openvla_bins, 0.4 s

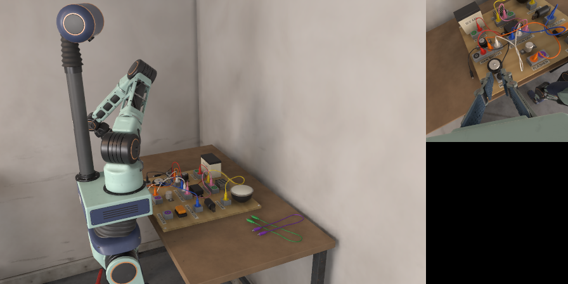R -347 97 1869, 65 67 37, 17 34 -92, 22. Base. Camera 873, -1 -94 -35

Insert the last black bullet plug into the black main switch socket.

139 109 144 117 101 180 51 128 128 128
